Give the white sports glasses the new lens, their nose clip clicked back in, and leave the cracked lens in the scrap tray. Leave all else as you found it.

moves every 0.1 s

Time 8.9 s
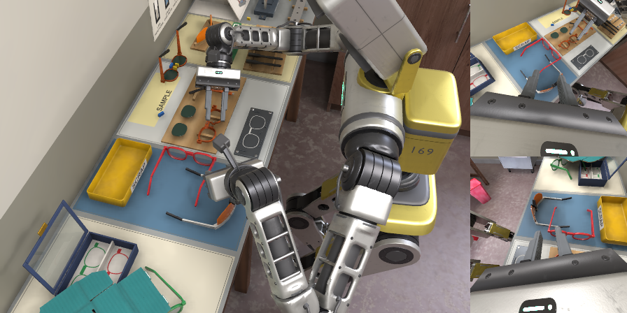C550 R489728465495560420401487496026e544727547 L493709411469567567592503539036e537725334

R513509466510496498500 L505531506492518499500
R514510465510496498500 L505531506492517499500
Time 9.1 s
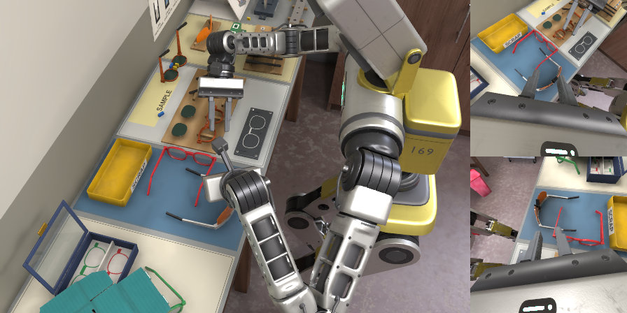C550 R492730458499566424401489492026e540726544 L494716412479571567597504526036e537726334

R514510466509497497500 L506531507492517499500
R513509466509497497500 L506530507492518498500
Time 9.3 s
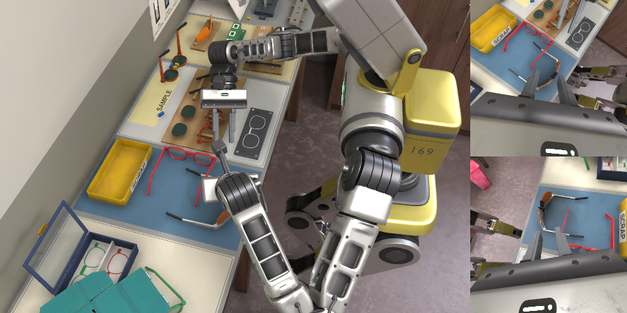C550 R495733450502571429401492489026e535725539 L495722413488575565599504513036e537727335

R513510466510496498500 L506530507492518498500e491505509
R512512468510496498500 L506529507492517499500e490507511
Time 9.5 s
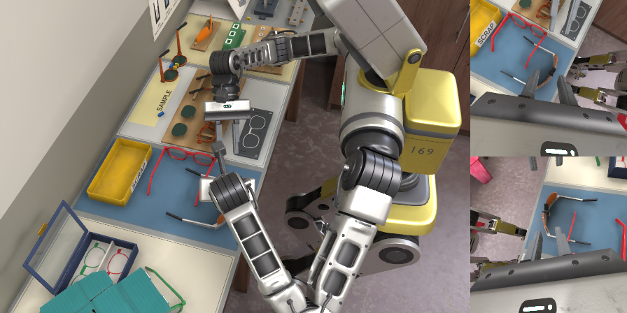C550 R497735443505576435401495486026e530724533 L496729415498579561600503499036e535727337

R510515473508497498500 L507527509492517499500
R508516479507497498500 L506524510493516499500
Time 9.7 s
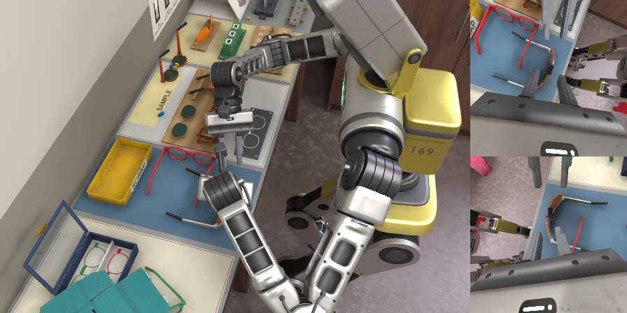C550 R499737438507579439401497484026e527724528 L497734416504582557599502489036e532729339

R506514486505498499500 L505518509495512499500
R504510491504499499500 L504512507496508500500e492498504
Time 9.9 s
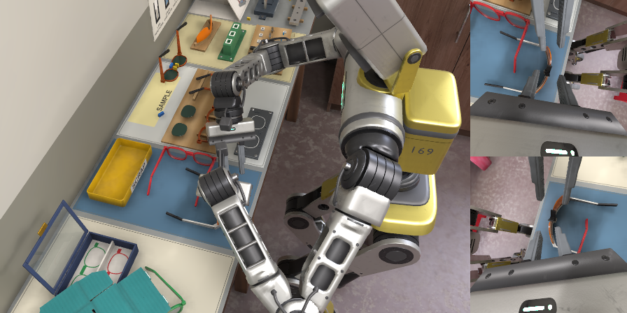C550 R501741434510582444402499482026e525724524 L499739419512585552597500476036e530730342

R502506496 L502506504498504500500e495496500
hold
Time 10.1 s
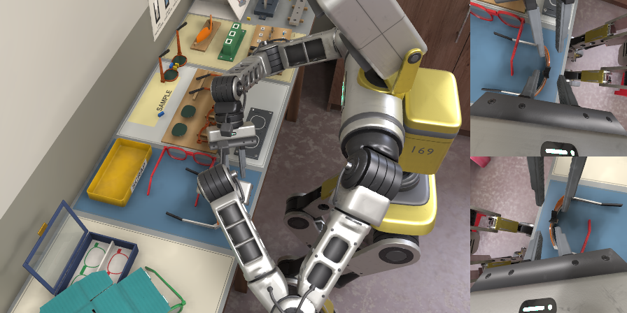C550 R502742433511583445402500481026e525724523 L499741420514586549596500473036e529729342

hold
hold
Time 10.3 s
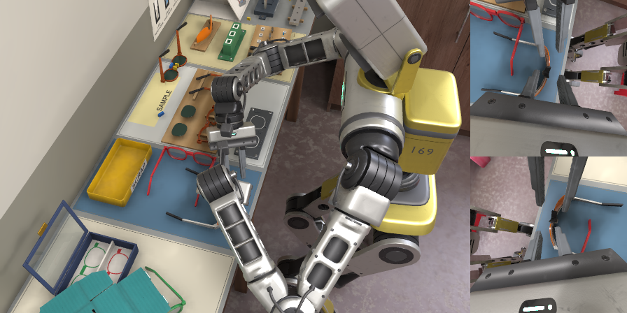C550 R502742433511583445402500481026e525724523 L499741420514586550596500473036e529729342

R500507501 L501506503
R499515501 L502513507
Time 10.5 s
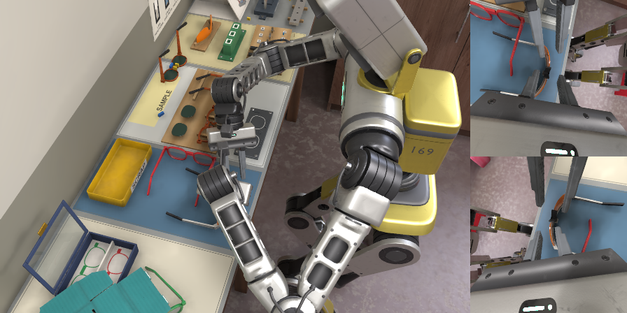C550 R502744433511583445402500481026e525724523 L500743421514586550596500473036e529729342

R499520501500499500500 L502517509
R500521500 L501519507
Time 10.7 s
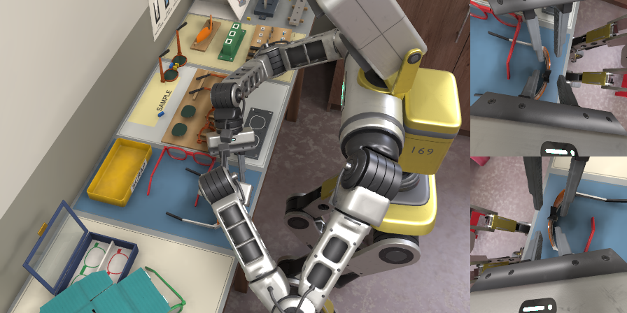C550 R501749433511583445402500480026e527726523 L500746423514586550596500473036e530731343

R500519500 L501517504
R500514501 L501513502
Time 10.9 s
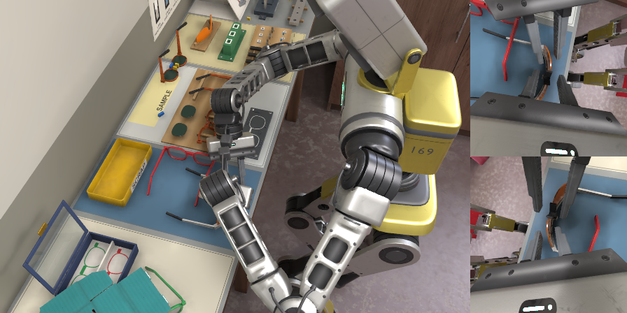C550 R501753433511583445402500480026e528728524 L500750423514586550596500473036e531732343

R500507501e504506499 L500507500
L500503500
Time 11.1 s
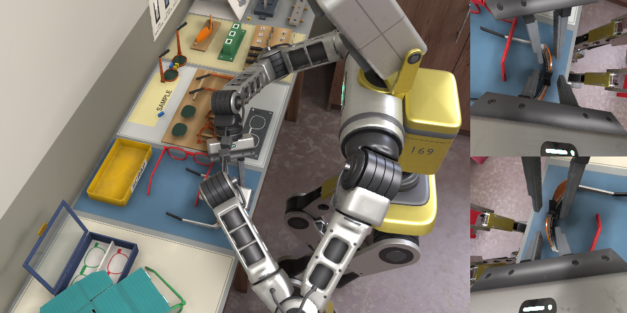C550 R501754433511583445402500480026e529729524 L500751423514586550596500473036e532733343

R500500499
R500500499500500500474 L500500500500500500464
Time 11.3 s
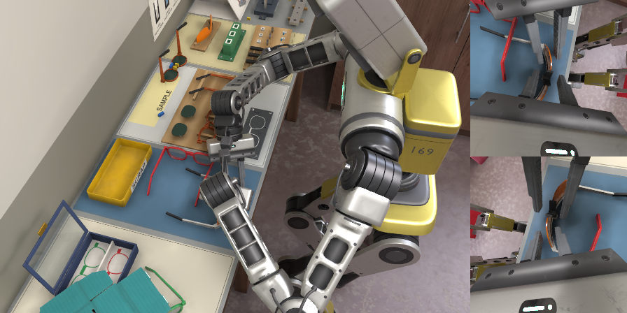C550 R501754433511583445402500480026e529729523 L500751423514586550596500473035e532733343

hold
hold
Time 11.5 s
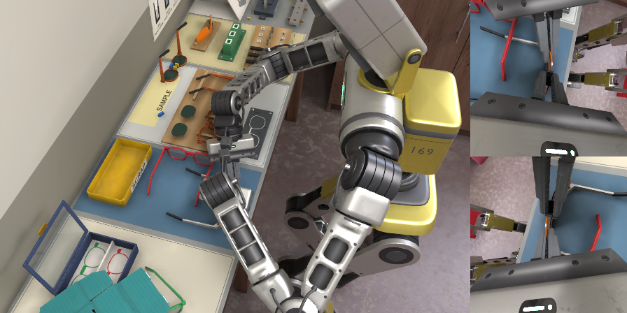C550 R501754433511583445402500481002e529729523 L500751423514586550596500473012e532733343

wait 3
R500504500 L500499500
R500507500 L500497500
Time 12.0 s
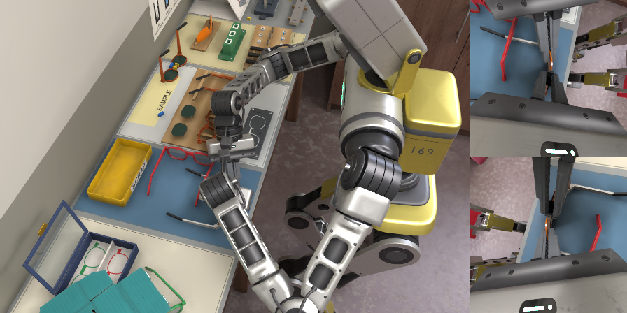C550 R501754433511583445402500481002e529729523 L500751423514586550596500473012e532733343

R500511501 L500495501
R500516501 L500492501
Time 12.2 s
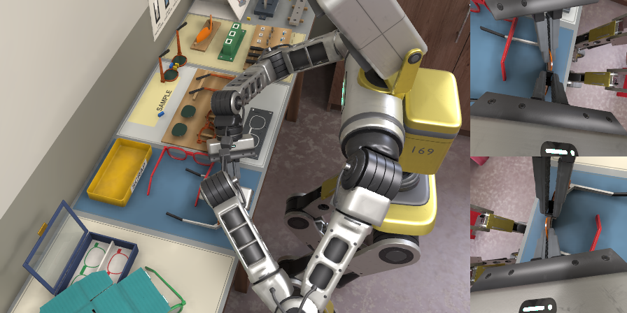C550 R501754433511582444402499480002e529729524 L500751423514586549596500473012e532732343

R500518501 L500489501
R500520501 L500487501
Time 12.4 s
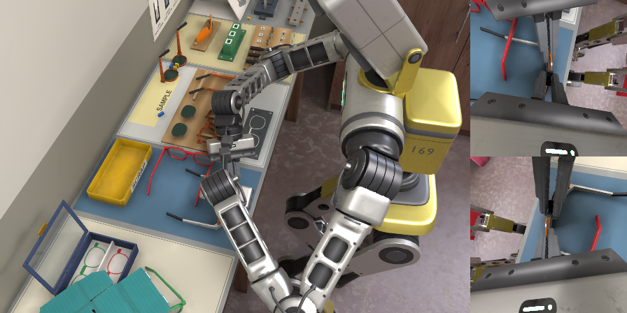C550 R501754433510582443402499480002e530730524 L500749423513586548596500473012e531732343

R500520501 L499489500
R500519501 L498492499
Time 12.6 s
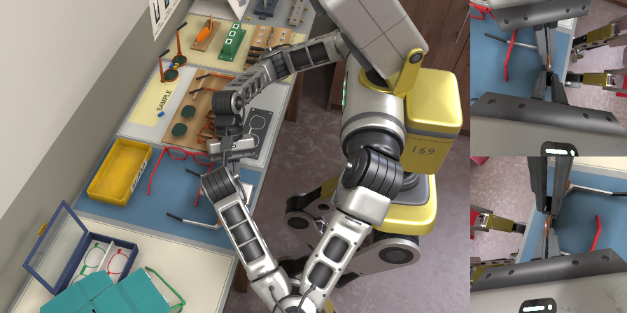C550 R501754433510582444402499480002e529729524 L501747424514586550596500473012e530731343

R500515501502501500500 L498486498
R501511501501501501500 L497479494
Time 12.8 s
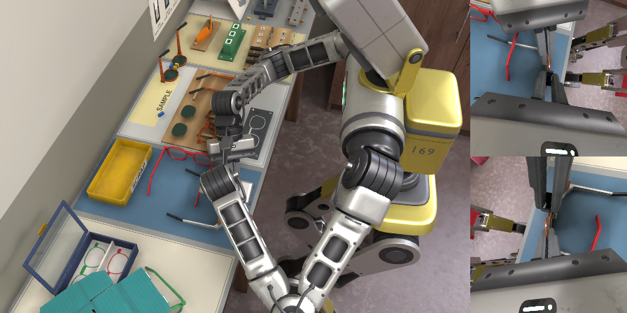C550 R501754433510582444402499480002e529729524 L501745423514586550596500473012e529731343

R501506501501501502500 L494473482498500500500e491477487
R501501501 L491471469496500501500e496467477
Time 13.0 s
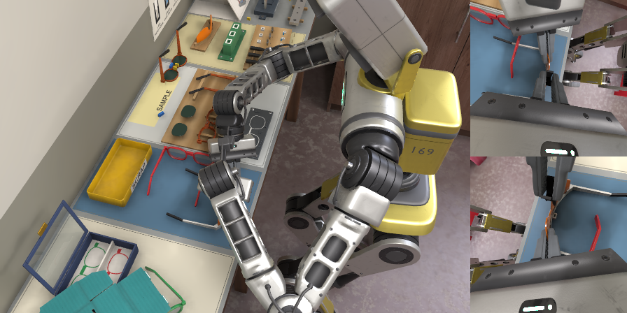C550 R501754433508582443402496481002e530730524 L499738420514586549596500473012e527727341

R500498501 L488479458493500502500e505460470
R500495501501500500500 L487490454491500502500e511464473
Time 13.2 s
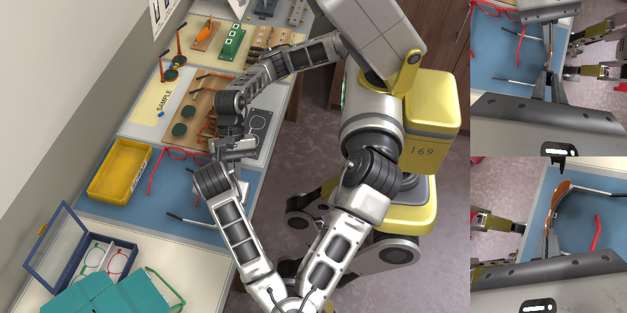C550 R501753433508583444402497481002e530730524 L497733411512589545596500473012e527718335

R500493500 L489497461492500502500e511476482
R500493499 L492498472494500502500
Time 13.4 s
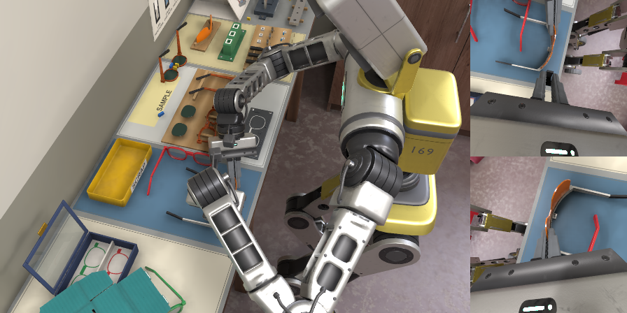C550 R501752433508583445402497481002e529729524 L494732402511591539596500473012e530713331

R500494500 L496500486496500501500
R500494500500500498500 L499500495
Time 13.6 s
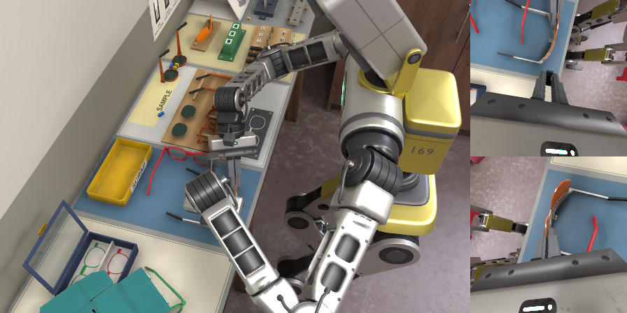C550 R501751433508583445402497481002e528728524 L493732399510593537596500473012e531711329

hold
hold
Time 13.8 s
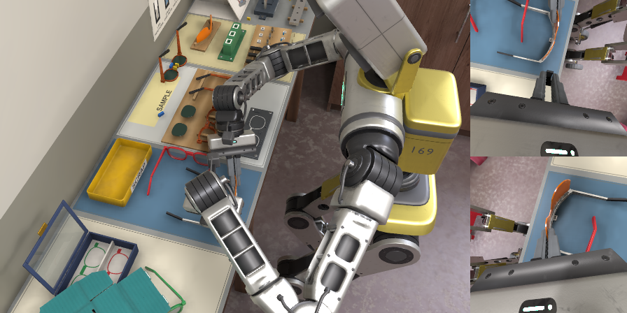C550 R501750433509583445402498481002e528728524 L493732399510593536596500473012e531711329

hold
R499490501
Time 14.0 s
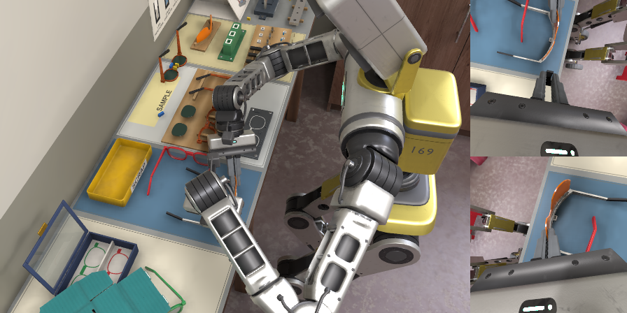C550 R501750433509583445402498481002e528728524 L493732399510593536596500473012e531711329

R497479502
R487469505501502502500
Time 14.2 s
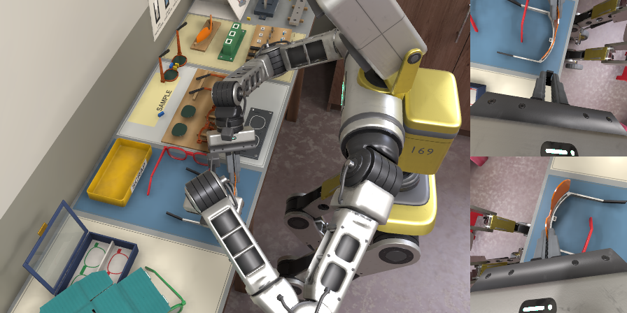C550 R501745433509583445402498481002e527726524 L493732399510593536596500473012e531711329

R476465508501504503500
R467466512501505503500
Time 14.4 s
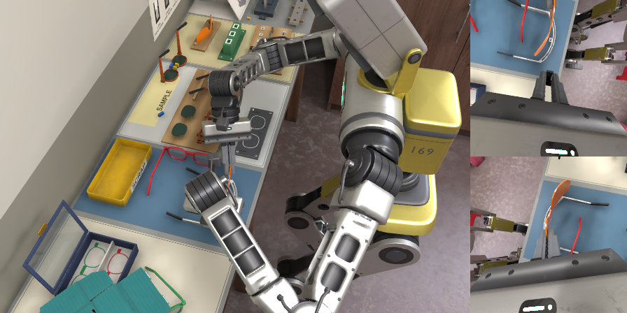C550 R496738435506583445401496484002e524721524 L493732399510593536596500473012e531711329

R460471515502506503500
R455482517502506503500
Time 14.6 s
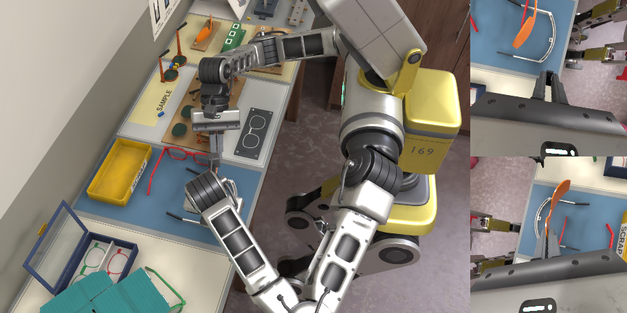C550 R488732438502584446401494488002e521716524 L493732399510593536596500473012e531711329

R451492518501506503500
R449498519501506503500
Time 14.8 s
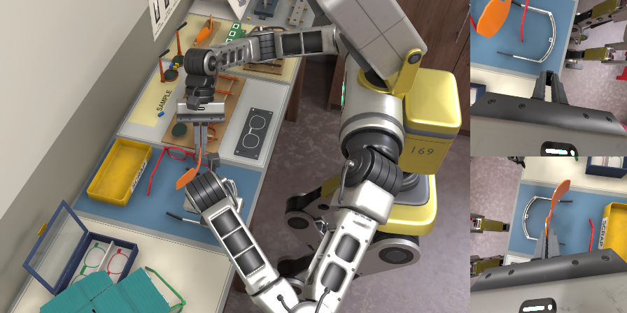C550 R477730442498585447401493492002e519712523 L493732399510593536596500473012e531711329

R449499520502506504500
R450500520502506504500
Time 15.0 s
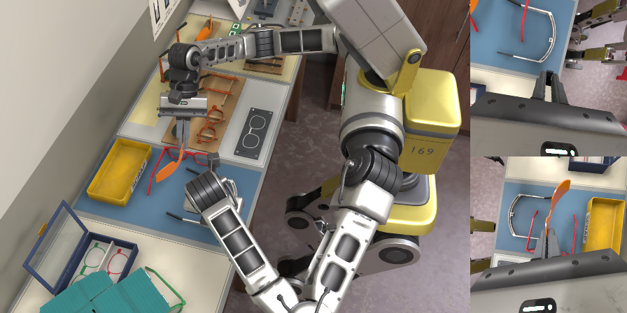C550 R467729446494585448401491496002e518709522 L493732399510593536596500473012e531711329

R450502519502506504500e492488487
R450506519502506504500
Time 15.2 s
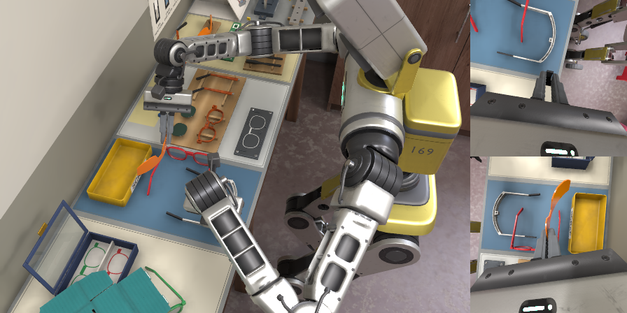C550 R456729451490586450401488500002e516706520 L493732399510593536596500473012e531711329

R451512518502506504500
R455519517502506504500
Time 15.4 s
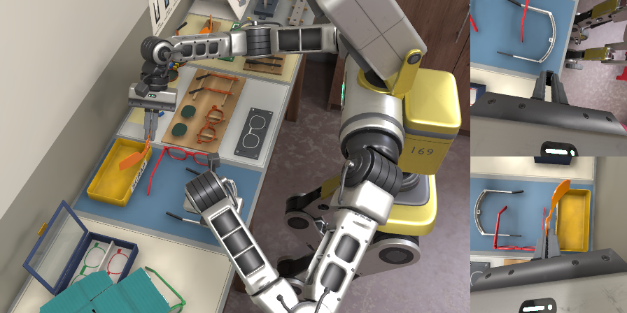C550 R448731454487586451401487503002e514703516 L493732399510593536596500473012e531711329

R462524515502506504500
R472522511501505503500
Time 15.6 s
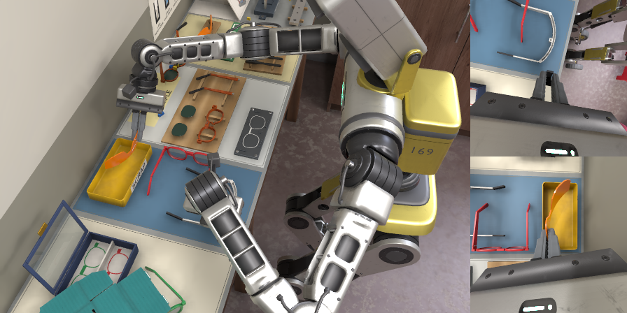C550 R439735457483586453402484507002e513701511 L493732399510593536596500473012e531711329

R482517507501503502500
R491510503
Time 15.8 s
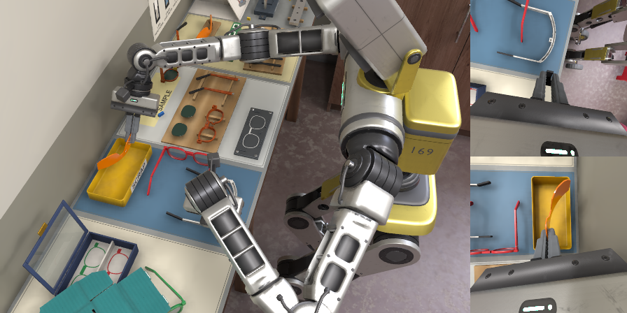C550 R433740460479586454402482511002e512701508 L493732399510593536596500473012e531711329

R497504500500501501500
hold
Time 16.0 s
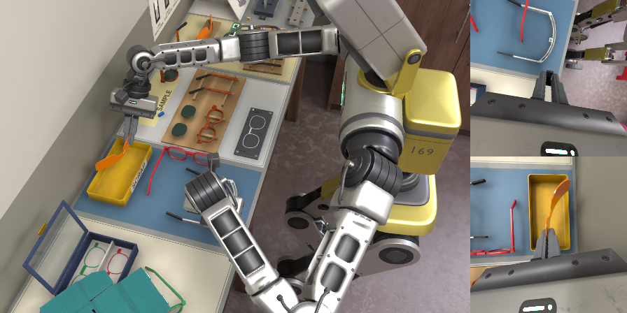C550 R432741460479586454402482511002e512701508 L493732399510593536596500473012e531711329

hold
R501509501
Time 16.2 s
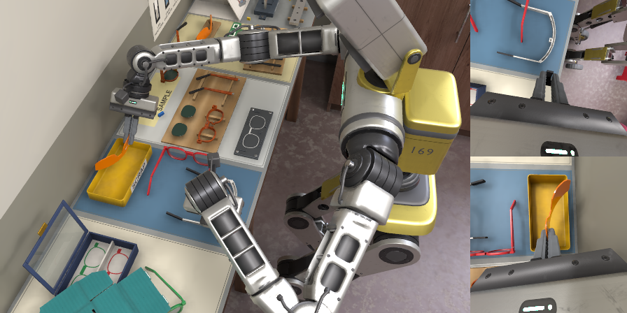C550 R432741460478586454402481511002e512701508 L493732399510593536596500473012e531711329

R502519501
R502525501
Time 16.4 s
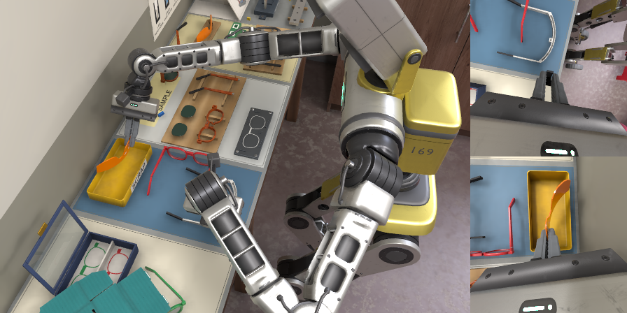C550 R433744460478586454402482511002e513703508 L493732399510593536596500473012e531711329

R501523500
R500519500
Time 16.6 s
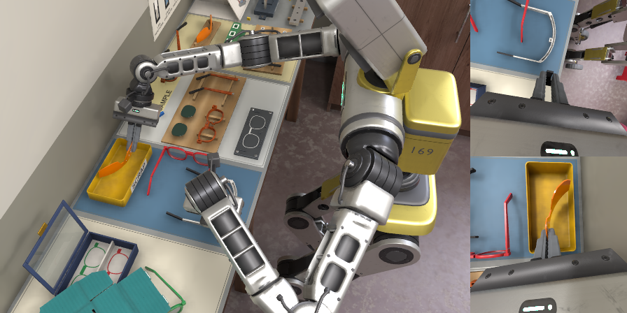C550 R433750460478586454402482511002e513705508 L493732399510593536596500473012e531711329

R500512499
R500506500
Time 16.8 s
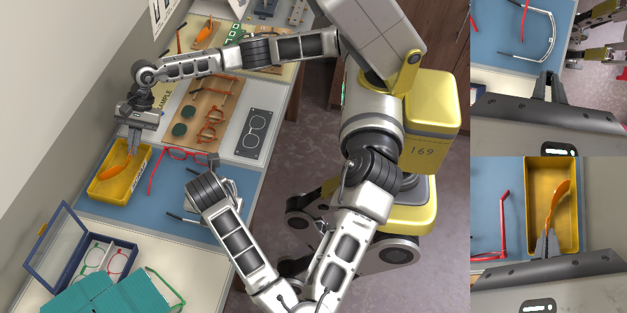C550 R433753460478586454402482511002e514706507 L493732399510593536596500473012e531711329

R500502500
hold
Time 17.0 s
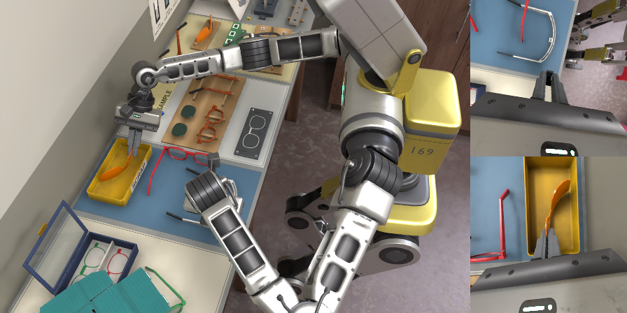C550 R433753460478586454402481511002e514706507 L493732399510593536596500473012e531711329

hold
R500500500500500500518
hold
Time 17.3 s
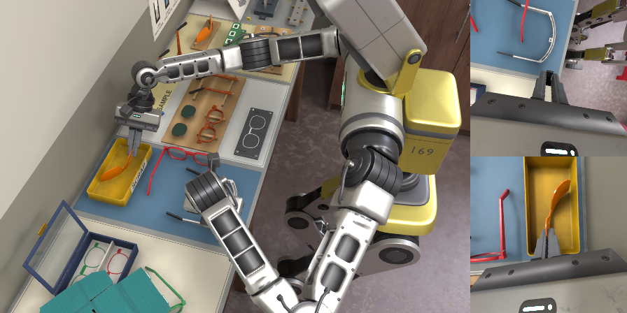C550 R433753460478586454402481511002e514706507 L493732399510593536596500473012e531711329

hold
hold
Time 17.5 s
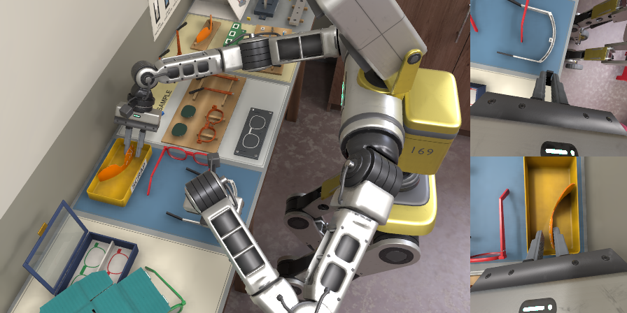C550 R433753460478586454402481511020e514706507 L493732399510593536596500473012e531711329

R500494500
R500484500
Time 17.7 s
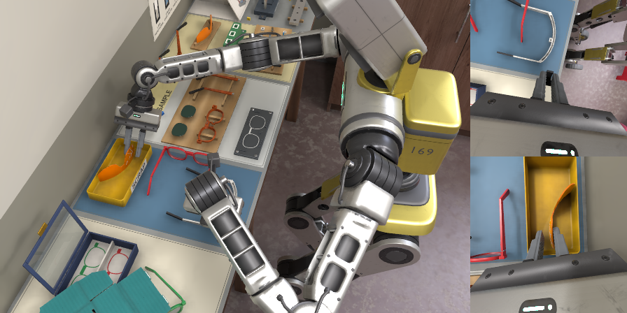C550 R433753460478586454402482511020e514706507 L493732399510593536596500473012e531711329

R500473500
R500467501
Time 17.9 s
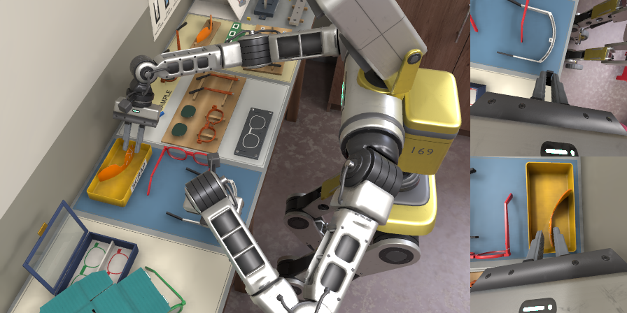C550 R433747460478586454402481511020e513704508 L493732399510593536596500473012e531711329

R505466510502499500506
R513471525504499499500
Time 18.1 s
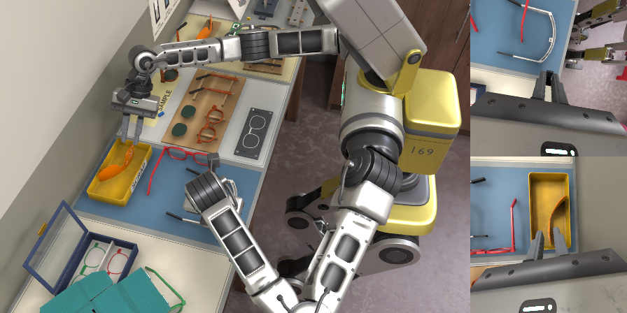C550 R433742460478586454402481511020e513701511 L493732399510593536596500473012e531711329

R521481538506499498500
R527492544507498498500e514508542
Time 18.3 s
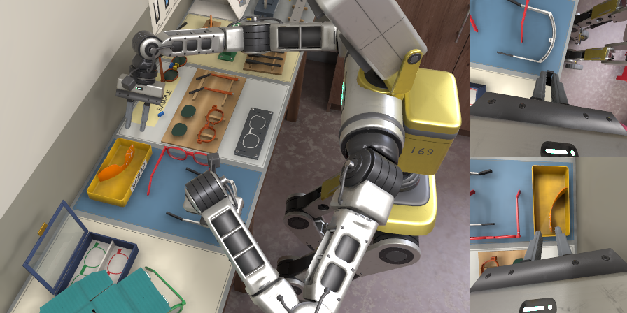C550 R437736467479588457402482510026e514701519 L493732399510593536596500473012e531711329

R531499546507497498500e518510543
R532502548507498498500e521510542
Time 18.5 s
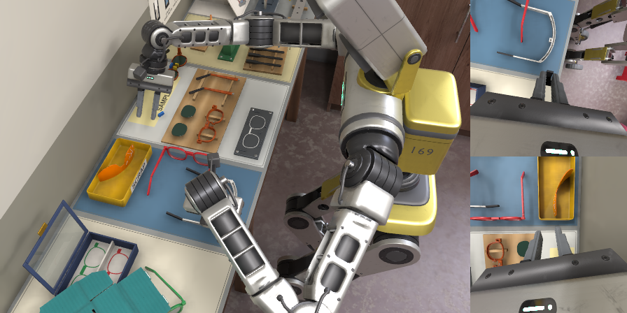C550 R443735477481590462402482507026e518703529 L493732399510593536596500473012e531711329

R532501549506498498500
R531502549506498498500
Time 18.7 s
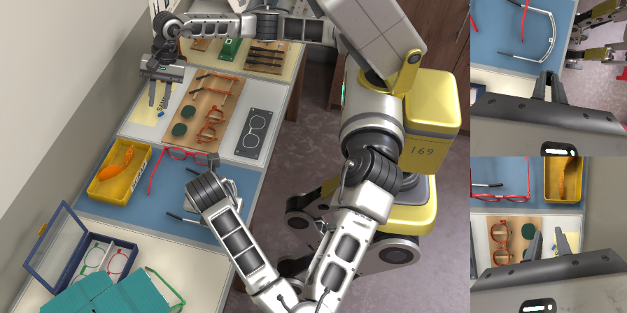C550 R450735487482592466402483505026e523705537 L493732399510593536596500473012e531711329

R529502549507498497500
R528502550507498497500
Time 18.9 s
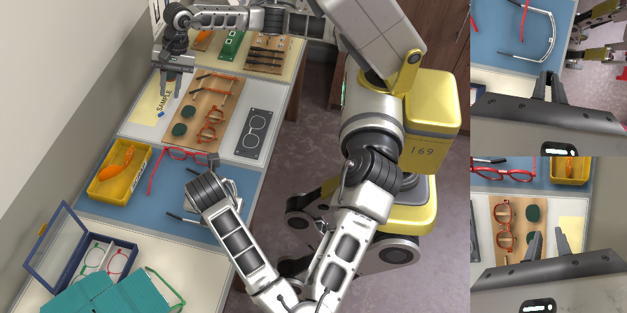C550 R458735500484595471401484503026e528705545 L493732399510593536596500473012e531711329

R526501551507497498500
R524501552507498498500
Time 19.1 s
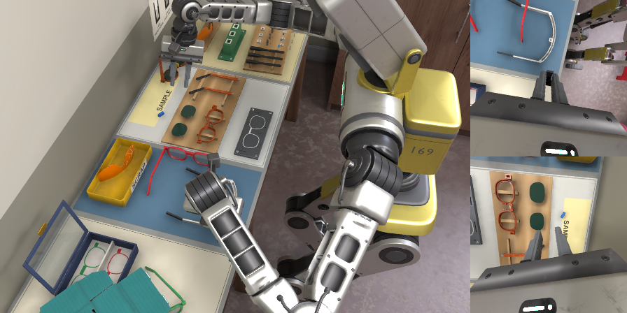C550 R462735508486596475401485501026e534704551 L493732399510593536596500473012e531711329

R522501552507498498500
R520500553507498498500
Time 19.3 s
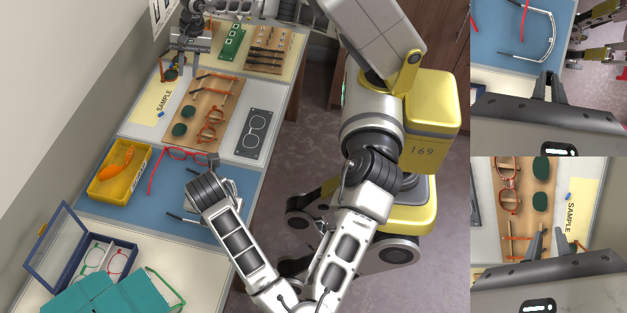C550 R468735522487597481401487498026e540703557 L493732399510593536596500473012e531711329

R519500554507498498500
R517500555507498498500
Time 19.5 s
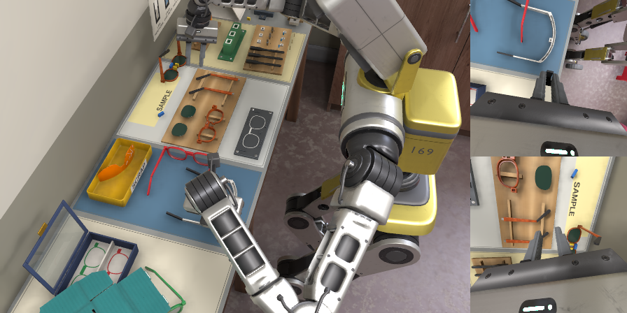C550 R472735533489598486401488496026e545702561 L493732399510593536596500473012e531711329

R515501556507498498500
R512500556507498498500
